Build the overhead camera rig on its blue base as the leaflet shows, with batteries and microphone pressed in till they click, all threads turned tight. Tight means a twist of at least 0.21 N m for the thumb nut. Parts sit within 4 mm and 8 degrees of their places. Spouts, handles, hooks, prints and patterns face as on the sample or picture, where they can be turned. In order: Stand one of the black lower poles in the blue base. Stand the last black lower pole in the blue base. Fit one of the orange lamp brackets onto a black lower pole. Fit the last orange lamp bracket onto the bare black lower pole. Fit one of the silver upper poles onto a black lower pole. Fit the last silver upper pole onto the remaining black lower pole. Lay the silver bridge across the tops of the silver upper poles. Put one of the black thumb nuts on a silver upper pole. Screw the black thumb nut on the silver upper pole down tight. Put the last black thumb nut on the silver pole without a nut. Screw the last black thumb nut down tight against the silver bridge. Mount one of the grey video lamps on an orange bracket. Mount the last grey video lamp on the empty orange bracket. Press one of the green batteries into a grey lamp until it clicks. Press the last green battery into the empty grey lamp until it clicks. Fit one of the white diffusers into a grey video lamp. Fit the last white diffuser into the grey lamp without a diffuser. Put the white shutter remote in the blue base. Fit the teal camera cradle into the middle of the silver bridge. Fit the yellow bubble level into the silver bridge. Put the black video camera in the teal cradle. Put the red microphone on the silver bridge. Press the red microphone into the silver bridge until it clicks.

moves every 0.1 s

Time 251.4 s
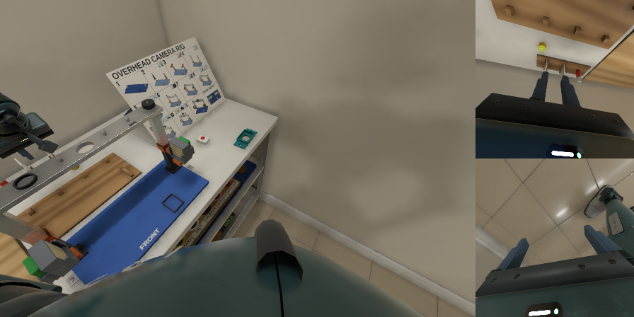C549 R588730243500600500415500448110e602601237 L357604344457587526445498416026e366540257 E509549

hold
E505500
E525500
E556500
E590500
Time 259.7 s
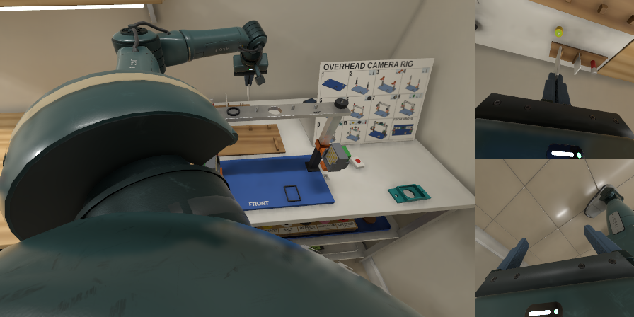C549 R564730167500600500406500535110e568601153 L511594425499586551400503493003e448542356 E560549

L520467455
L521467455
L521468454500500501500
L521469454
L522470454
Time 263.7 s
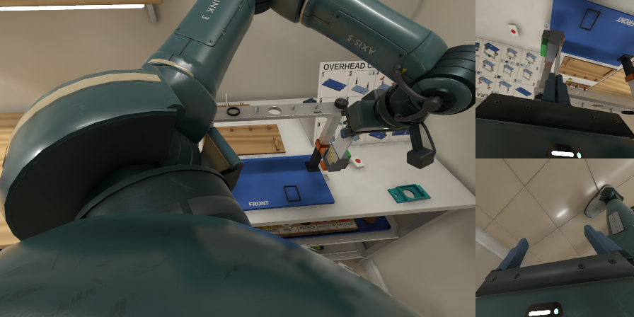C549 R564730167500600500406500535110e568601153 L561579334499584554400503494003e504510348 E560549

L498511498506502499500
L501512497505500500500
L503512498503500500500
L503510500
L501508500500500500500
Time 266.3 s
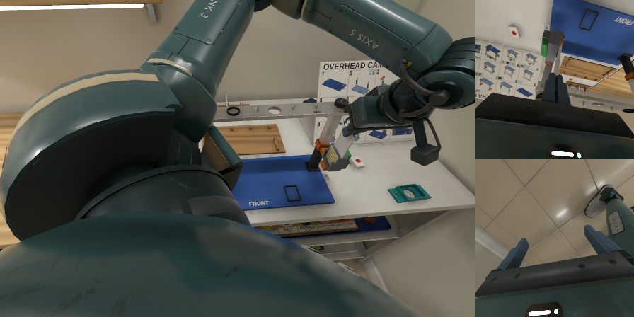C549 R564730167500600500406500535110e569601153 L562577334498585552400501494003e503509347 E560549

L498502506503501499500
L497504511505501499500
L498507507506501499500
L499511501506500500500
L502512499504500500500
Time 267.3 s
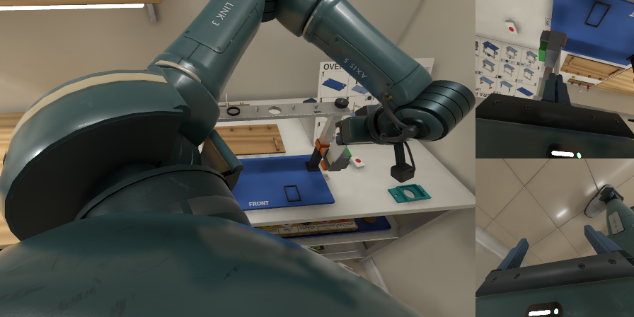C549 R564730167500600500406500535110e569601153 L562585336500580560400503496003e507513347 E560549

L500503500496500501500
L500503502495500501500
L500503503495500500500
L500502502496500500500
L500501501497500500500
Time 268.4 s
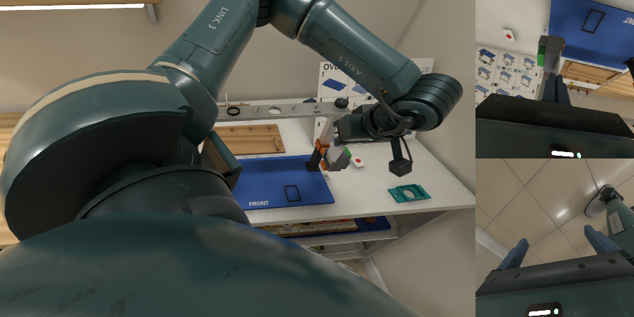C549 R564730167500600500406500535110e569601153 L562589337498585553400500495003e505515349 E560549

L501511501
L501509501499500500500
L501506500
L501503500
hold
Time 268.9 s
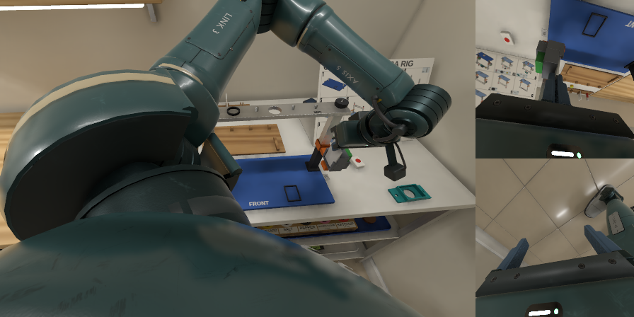C549 R564730167500600500406500535110e569601153 L563593338498585552400500495003e506517349 E560549

hold
L500501500500500500515
hold
hold
hold
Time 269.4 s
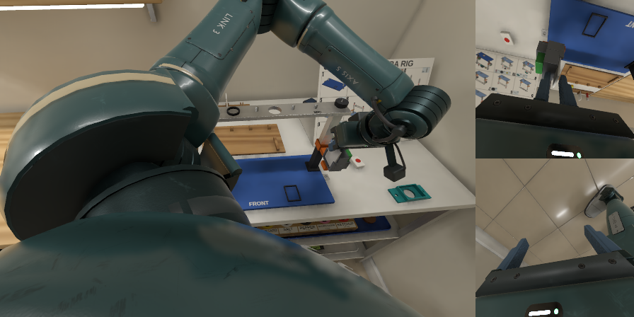C549 R564730167500600500406500535110e569601153 L563593338498585552400500495018e506518349 E560549

L500496498
L500490495
L501485491
L501483489
L500482489e501487495
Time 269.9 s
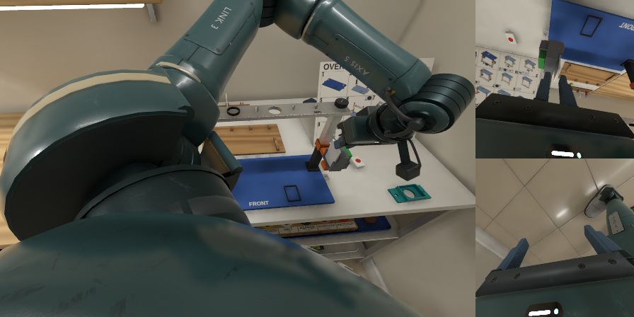C549 R564730167500600500406500535110e569601153 L563587334498585552400500495018e507515348 E560549

L500481490
L500484496500500500508
L500489504
L500494507
L500498504
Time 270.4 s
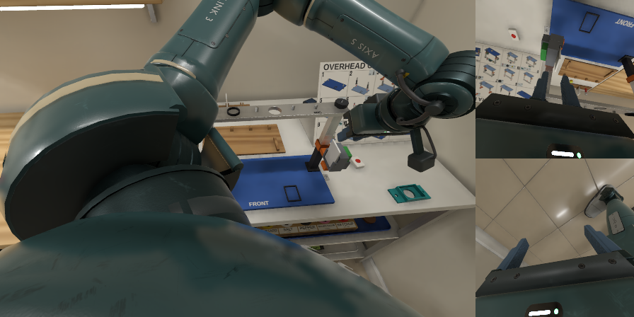C549 R564730167500600500406500535110e568601153 L563580333498585552400500495026e505511347 E560549

hold
hold
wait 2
B501502499
B502508497
L500500501 B503514495
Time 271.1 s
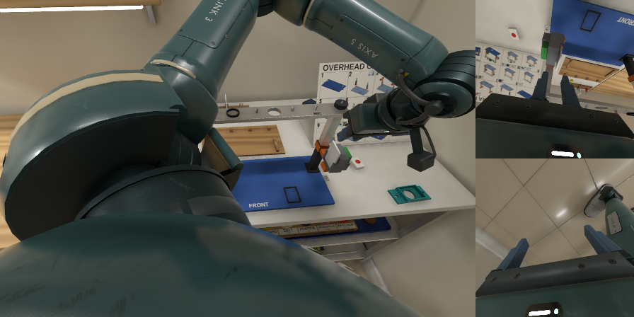C549 R564730168500600500406500535110e569601152 L563580334498585552400500495026e505511347 E560549

B503515495
B502509497
hold
hold
hold
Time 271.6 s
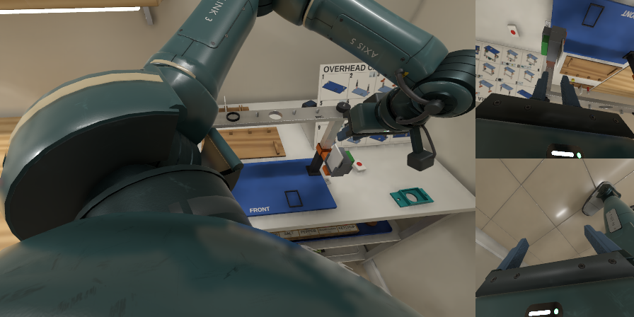C549 R564730167500600500406500535110e568601153 L563580334498585552400500495026e505511347 E560549

hold
hold
hold
L498496503500497498500
L495491506499493496500
L493486510499488493500
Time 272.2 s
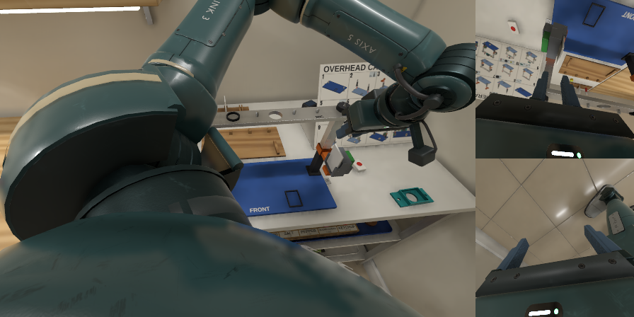C549 R564730167500600500406500535110e568601153 L562578335498586551401503490026e503511348 E560549

L491482513499483490500
L489480515499479488500
L487481517498476486500
L487483518498475486500
L487486518498475486500
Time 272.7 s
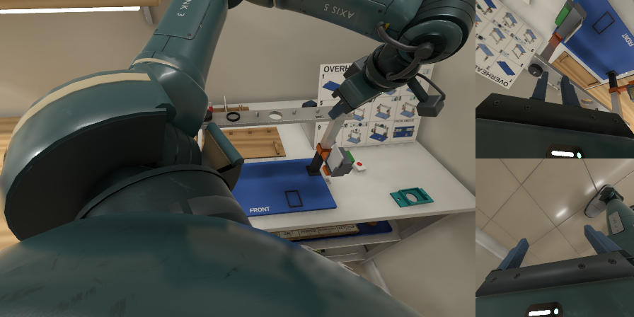C549 R564730167500600500406500535110e568601153 L556568344498588548416524452026e490510352 E560549

L488489518498475487500
L487491518498475487500e478502504
L487493519499475487500
L487495518499475488500
L487497518498475488500
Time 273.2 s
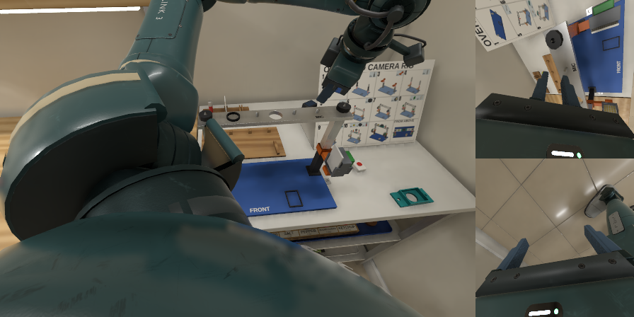C549 R564730167500600500406500535110e568601153 L549563354499590544456539419026e478513355 E560549

L487498518498474488500
L487499518498474488500
L488500518498474488500
L488501518498474489500
L487502517498474489500e484508501
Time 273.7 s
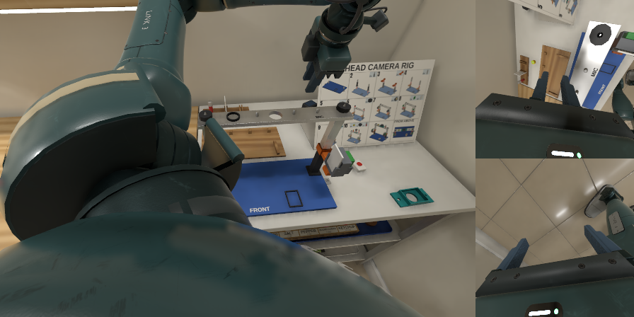C549 R564730167500600500406500535110e568601153 L542563364499592539510539408026e468518356 E560549

L487504517498474489500e484507500
L487504517498474489500e485508500
L488505517498474490500
L488508517498474490500
L488510517498473490500
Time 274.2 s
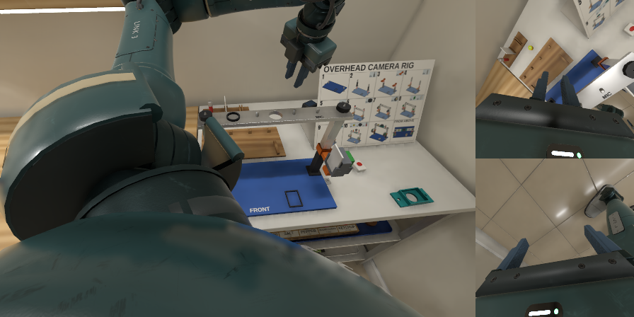C549 R564730167500600500406500535110e568601153 L535566373500594535560528425026e460523357 E560549

L488511517498473490500
L489513517498473491500
L489516516498473491500
L489518515498473491500
L489520514497474491500
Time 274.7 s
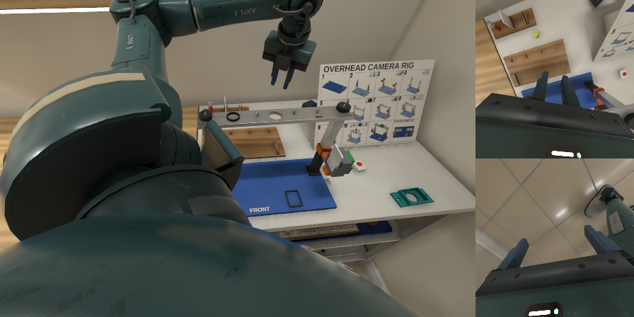C549 R564730167500600500406500535110e568601153 L529573382500595531591513460026e454529356 E560549

L490521513497475492500
L491522512498477493500
L493520510499481495500
L494517509499485496500
L495513506499489497500
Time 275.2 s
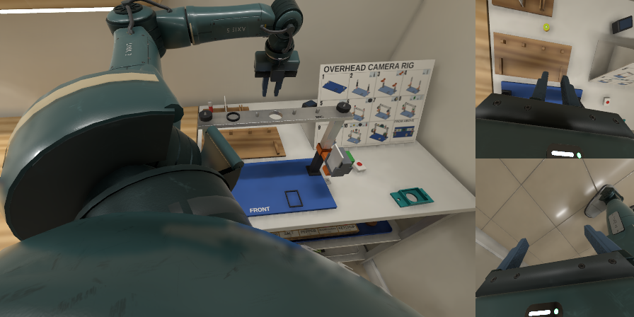C549 R564730167500600500406500535110e568601153 L524585389500596527600499504026e450534356 E560549

L497508504499493498500
L499504502500497499500
hold
L500500500
hold
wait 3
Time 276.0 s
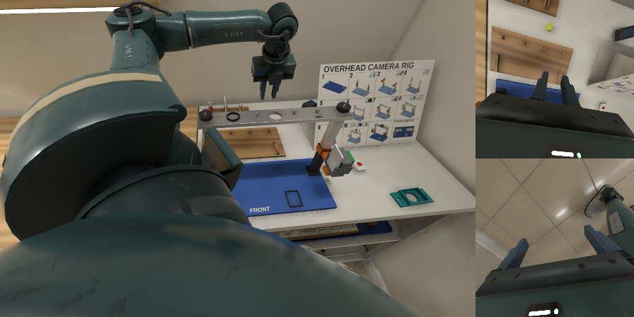C549 R564730167500600500406500535110e568601153 L523587390501596526599497510026e450534356 E560549

Le499506501
L499499500
Le499507501
L500499501
Re499500500 Le501508501
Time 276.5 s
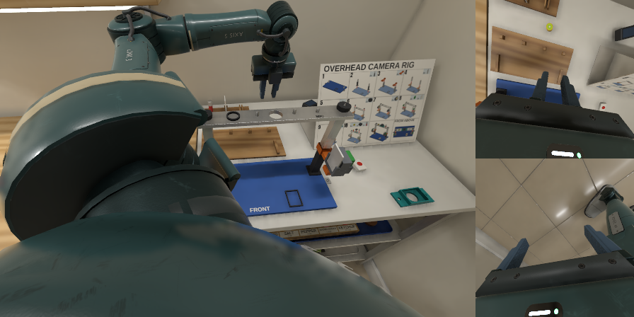C549 R564730167500600500406500535110e569601152 L523587390501597526599497510026e450537356 E560549

L500499501
Re499500501 Le500507500
hold
Re500500500 L500500500e501507500
Le501507499
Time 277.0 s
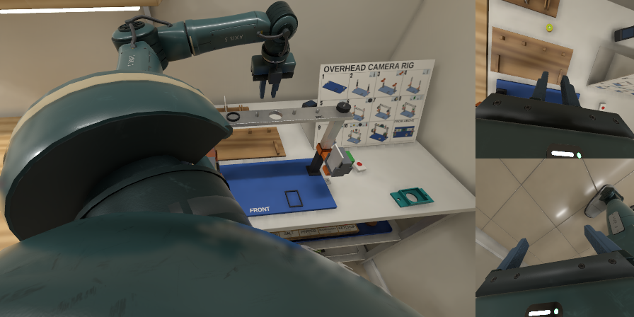C549 R564730167500600500406500535110e568601153 L523587390501597526599496510026e450541356 E560549

hold
Re500499500 L500499500501500500500e501507500
L500499500e501510499
hold
hold
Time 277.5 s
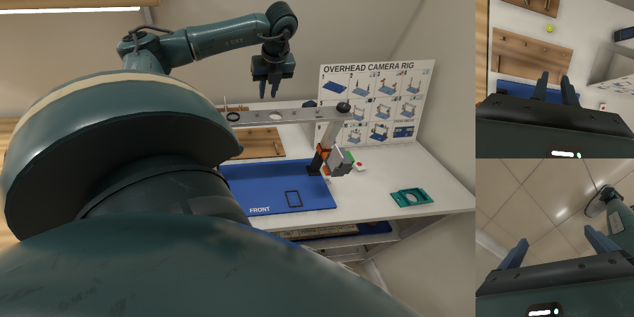C549 R564730167500600500406500535110e568601153 L523587390501596526599496510026e450544356 E560549

hold
L493503508
L484507518
L474511528
L466514536
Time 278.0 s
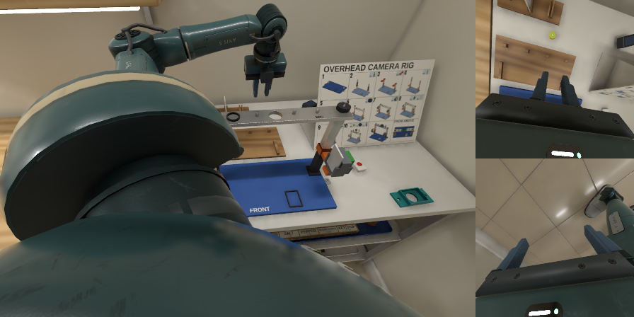C549 R564730167500600500406500535110e568601153 L517590397501596526599497510026e446543355 E560549

L462516541
L461516542
L461515542
L461516542
L463517541
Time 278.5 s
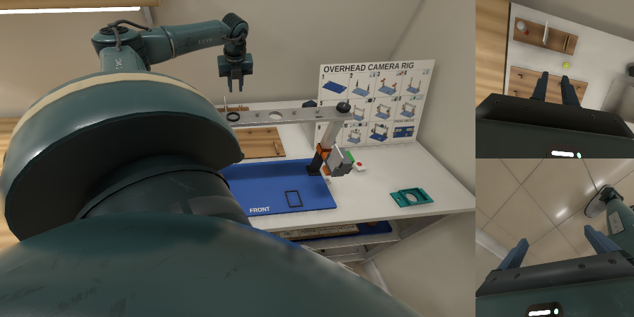C549 R564730167500600500406500535110e568601153 L497598418501597526599497510026e441541353 E560549

L467519538
L478524529
L488528520
L496525512500500500500
L499519507
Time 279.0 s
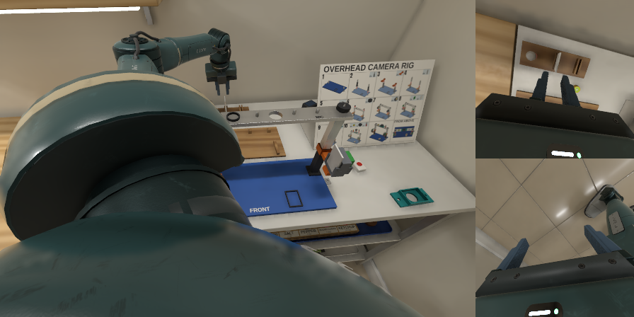C549 R564730167500600500406500535110e568601153 L484612435501597526599497510026e448547355 E560549

L501510503
hold
hold
hold
hold
L502507498503500501500
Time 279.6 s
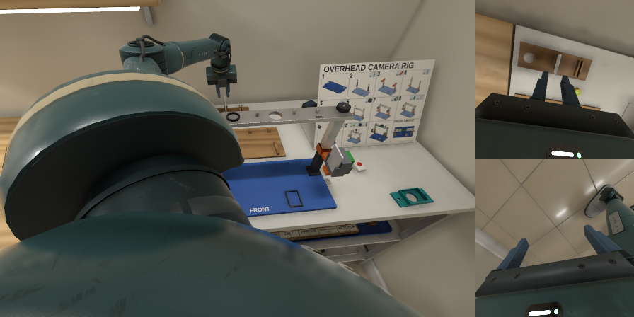C549 R564730167500600500406500535110e568601153 L484614435500597526599497510026e449548355 E560549

L504510495507500502500
L503495493512500504500
L502477494515499504500
L502480500513499503500
L501495507510500503500
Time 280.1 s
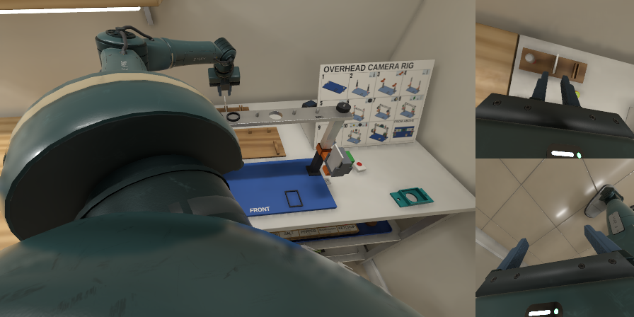C549 R564730168500600500406500535110e568601153 L486610434495589546599500511026e441543353 E560549

L500507510
L499511509502500501500
L499508505501500500500
hold
L500500500
